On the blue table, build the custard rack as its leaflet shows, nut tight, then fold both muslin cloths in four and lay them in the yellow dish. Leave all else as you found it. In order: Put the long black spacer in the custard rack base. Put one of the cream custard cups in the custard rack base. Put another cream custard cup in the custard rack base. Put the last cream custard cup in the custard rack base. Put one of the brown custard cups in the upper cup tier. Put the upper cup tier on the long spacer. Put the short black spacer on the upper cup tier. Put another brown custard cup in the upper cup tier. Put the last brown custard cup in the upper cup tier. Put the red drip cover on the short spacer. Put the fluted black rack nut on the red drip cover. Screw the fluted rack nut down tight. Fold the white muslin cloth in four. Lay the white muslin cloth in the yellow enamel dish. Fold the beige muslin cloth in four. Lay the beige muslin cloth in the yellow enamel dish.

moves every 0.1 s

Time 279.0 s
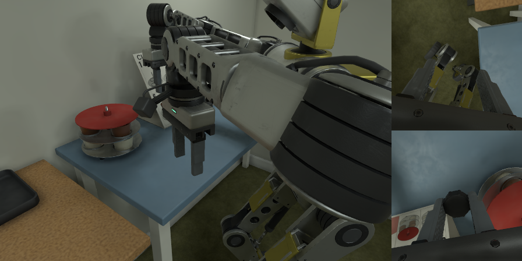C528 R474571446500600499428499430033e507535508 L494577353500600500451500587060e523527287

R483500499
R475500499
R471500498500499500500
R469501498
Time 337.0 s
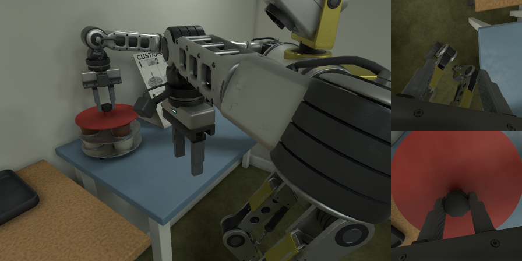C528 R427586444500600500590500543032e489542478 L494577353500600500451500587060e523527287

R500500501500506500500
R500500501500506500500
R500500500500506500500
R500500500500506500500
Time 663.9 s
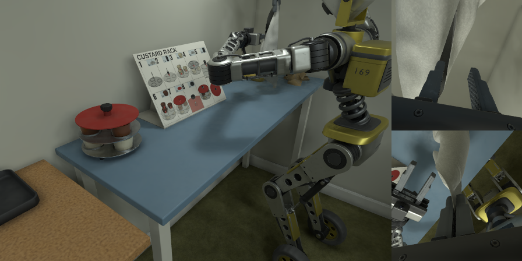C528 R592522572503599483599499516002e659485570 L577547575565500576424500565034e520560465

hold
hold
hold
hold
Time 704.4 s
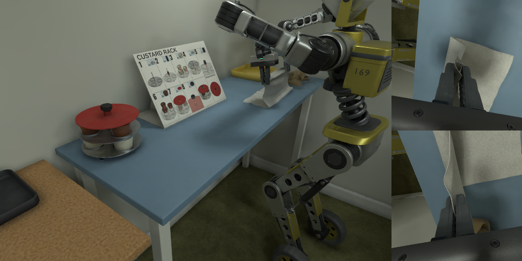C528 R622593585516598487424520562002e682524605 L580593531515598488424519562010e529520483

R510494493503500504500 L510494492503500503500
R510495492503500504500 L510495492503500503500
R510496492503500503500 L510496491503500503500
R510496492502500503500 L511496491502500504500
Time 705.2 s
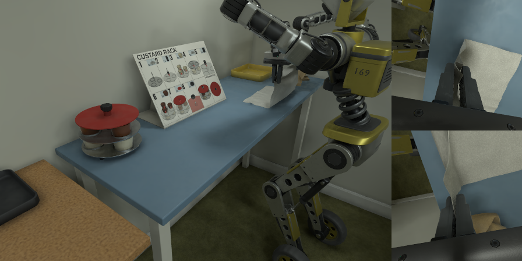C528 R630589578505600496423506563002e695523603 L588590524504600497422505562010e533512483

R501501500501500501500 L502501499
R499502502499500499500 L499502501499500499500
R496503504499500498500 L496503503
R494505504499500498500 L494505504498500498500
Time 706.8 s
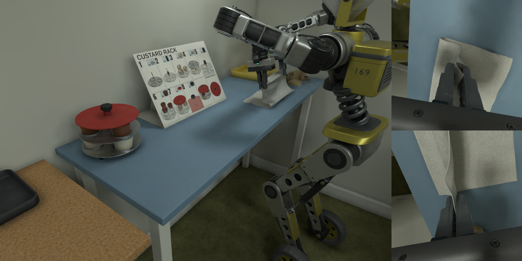C528 R617600589518597484425524561002e676527606 L577600533518597485424523561010e527525485

R492509507497499496500 L492509506497500496500
R493507505497500496500 L493507505497500496500e499506503
R494507505498500496500 L494507505497500496500e500505504
R495507505497500496500 L494507505497500496500
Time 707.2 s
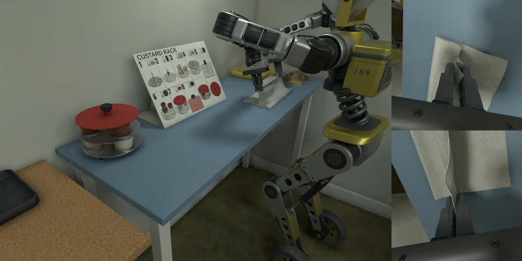C528 R614603591523595480426531560002e669530606 L574603536523595481426530560010e526529487

R495508504497500496500 L494507504497500496500
R495508504497500496500 L495508504497500497500
R495507504497500496500 L495508504497500497500
R495507504497500497500 L495507504497500496500
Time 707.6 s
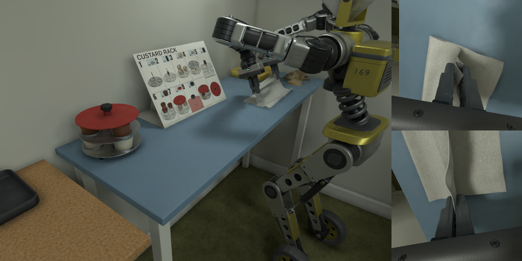C528 R612606593529593476428538558002e664533606 L571607538529593477428537558010e526533489

R496504503 L496504502
R499501501500500499500
hold
hold
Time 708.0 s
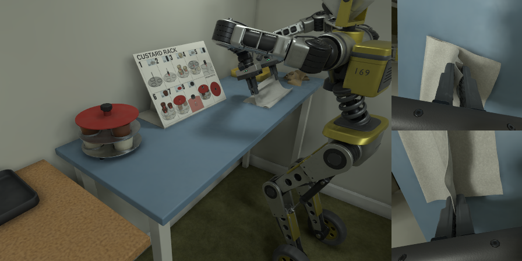C528 R611608594532591474429541558002e662534606 L570608538532591475429540558010e526534489

hold
R499502501499500499500 L499502501499500499500
R498504502498500498500 L498503502498500498500
R498505502498500497500 L498504502498500498500
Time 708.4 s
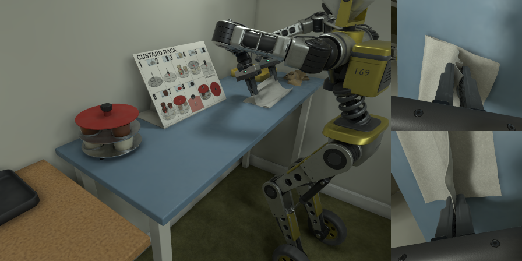C528 R610609594533590473430543557002e660535606 L570609539533590473430543557010e526535490

R498504502 L498504501498500498500
R498504501499499498500 L498504501498500498500
R498504501498499498500 L498504501
R498504502498500497500 L497505502499500498500
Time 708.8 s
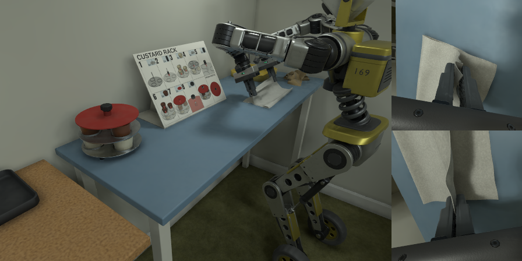C528 R609611595536589471431547555002e657537605 L569611539536589471431546556010e526537491

R498504502498500497500 L498505502498500498500
R498505501498500498500 L498504501498500498500
R498504502499500498500 L498504501498500498500
R498504502499500498500 L497504502498500498500
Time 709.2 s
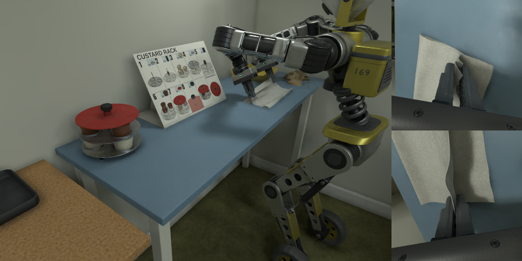C528 R608613596539586469433550554002e654540605 L568613540539587468432550554010e527540493

R498504501498500498500 L498504502498500498500
R498504501498500498500 L498504501499500498500
R498504502498499498500 L498504501499500498500
R498504502498499497500 L497504501498500498500
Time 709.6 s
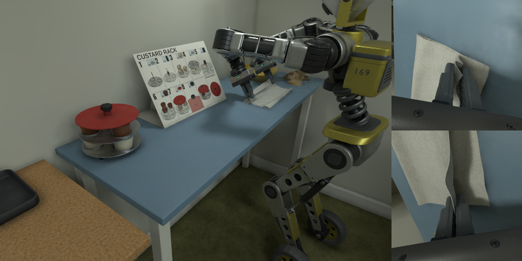C528 R607614596542584466434554552002e651542604 L567614541542584467434554553010e527542494

R499503501499500498500 L498503501
hold
R500500500
hold
L500500500
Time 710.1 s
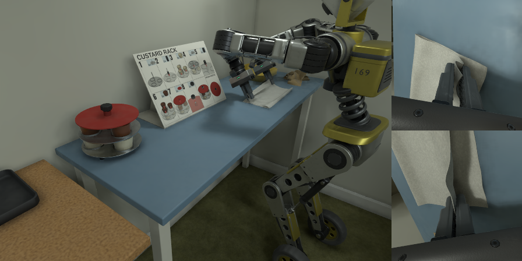C528 R607615596543584466435555552002e650543603 L567615541542584466434554552010e527543495

L501500501
R499500499500500500516 L501500501500500500513
L501500501
hold
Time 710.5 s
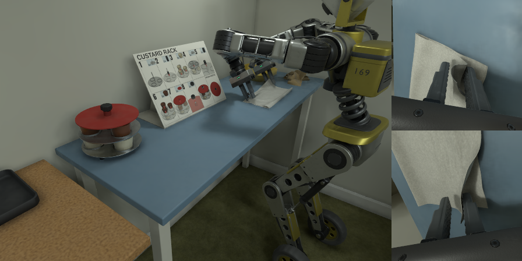C528 R607615596543584466435555552018e650543603 L567615541542584466434554552023e527543495

hold
hold
R498496501 L498496502
R495491503 L495490504
R493486505 L493486505
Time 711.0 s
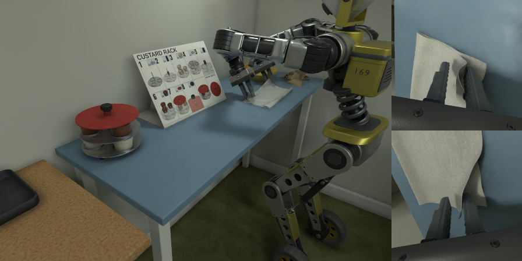C528 R606613597543584466435555552018e649543603 L566613542542584466434554552023e527542495

R492484507 L492485506
R492484507 L492484507
R492485506e491492495 L492484507
R494489504 L495489504
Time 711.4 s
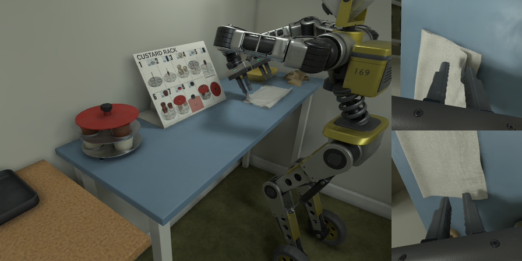C528 R602606600543584465435555552018e646540601 L562606545542584466434554552023e528539496

L498496501
hold
hold
R501495498504504501507 L501495498501497503503
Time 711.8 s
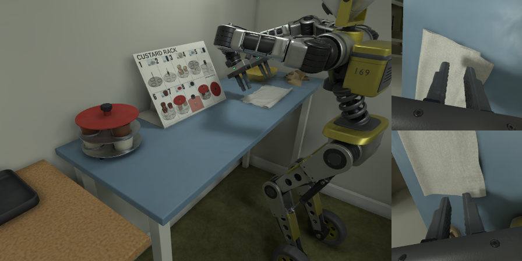C528 R602605600543584466435555552018e645539601 L562605546542584466434554552023e528539496

R502490496508509503513 L501490497502493507507
R502487495509511504500 L502488496502492509500
R502488495508511504506 L502488496502492509503
R501488495508510504500 L501488496502492508500e500481489
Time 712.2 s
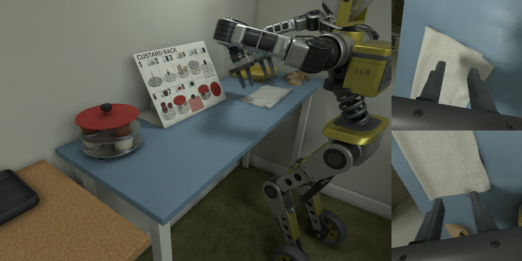C528 R602600598534589471441544568037e653532603 L563600544535590473423544546033e527533491

R501488495509510503507 L501488495502491508504
R501489495509511503500 L501488495502491509500
R501489495508511504506 L500489495502492509504
R501490494508510504500 L499490494502492508500
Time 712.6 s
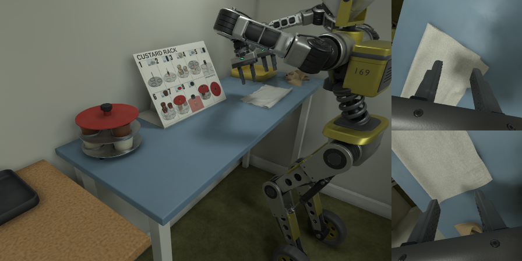C528 R603596596526594478450533580050e659526603 L563595542527594479413533538041e527525486

R500491492508510503505 L499490493502492508500
R499491491507513502500 L498491493502491506500
R498491489505515502504 L499493494501491504504
R497493487503515501500 L498494494501490504500
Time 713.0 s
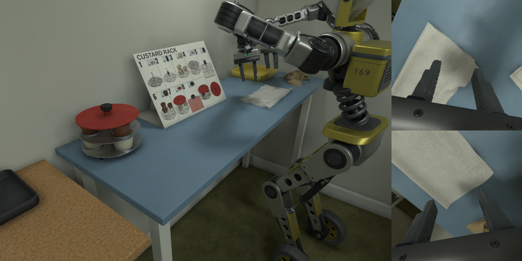C528 R602591592517597485467520592059e663521602 L562591539519597486406522525045e528520481

R496494486503515501505 L498494493501490504500
R495495485504516501500 L498494492501490503500
R495495484504516501504e499487494 L497495492501490503504
R495495484503516502500e498487493 L497495492501490504500
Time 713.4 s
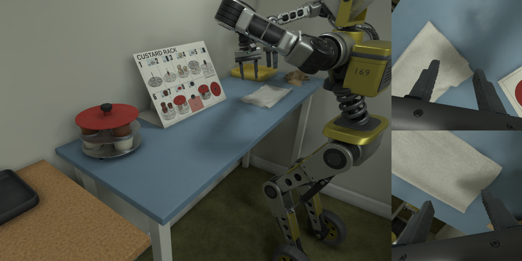C528 R600589585512598487490515598068e663516600 L561589536516598490402516510049e527517475

R495495485503516502504 L497495491501490504503
R495495485504516501500 L497495491501491504500
R495495485504515501505 L496495492501491503500
R495495485504515501500 L497495492501490503500
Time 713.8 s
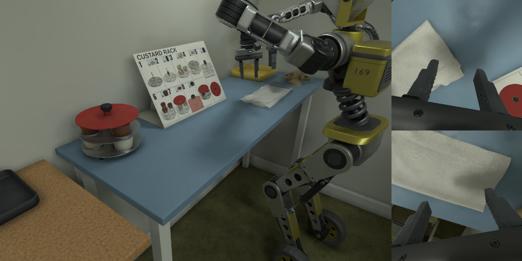C528 R598586578507599490514509599077e662511597 L560586532511599494401511496052e528515470

R495496485503516502504 L497495491501490504504e503492488
R495496485503516502500 L497495491501490504500
R496495485504516501505 L497495491501490504500
R495495485504516501500 L496495491501490504500
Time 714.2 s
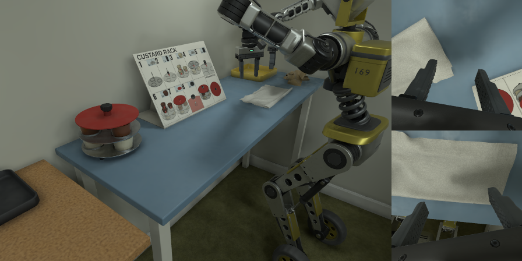C528 R596584572503600495537504593086e660506593 L558584528506600498402505480056e529512464

R495495485503516501504 L496495491501490503504
R495495486503515502500 L496495492501490503500
R496495487504514502500 L497496492501491503500
R498497492502509501500 L499497495500495502500
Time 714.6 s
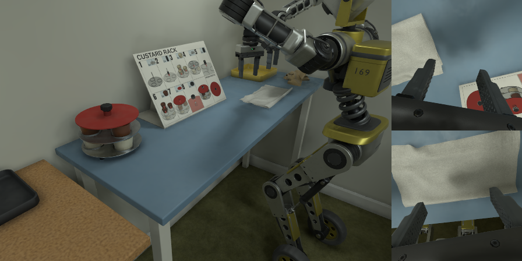C528 R594582566500600500558500582090e657500588 L557582524501600500406501466060e529511459

L499499498500498501500
hold
R500500500500500500500
hold
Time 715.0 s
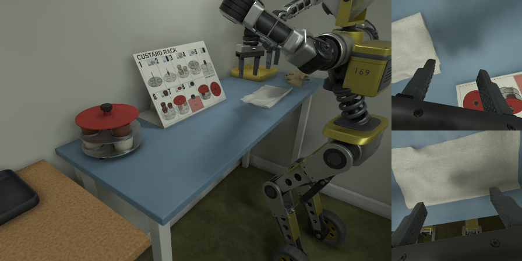C528 R593582565500600500560500580090e657500587 L556582524500600500407500464060e530511459

R500501499
R500507500
R500514500
R500520499
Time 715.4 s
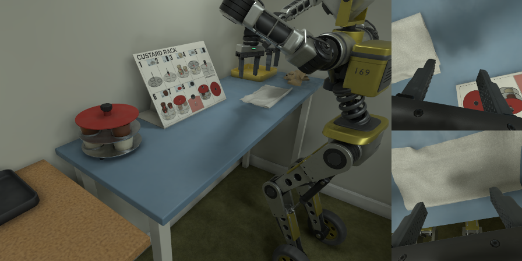C528 R593585565500600500560500580090e655501587 L556582524500600500407500464060e530511459

R499524499e489505500
R499526500
R500527500
R500526499
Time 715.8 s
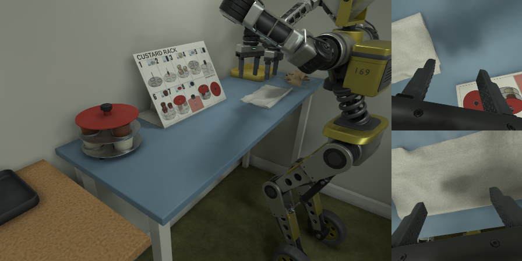C528 R593596564500600500560500580090e650504588 L556582524500600500407500464060e530511459

R500526499
R500526499
R500526499
R500523500500501500500
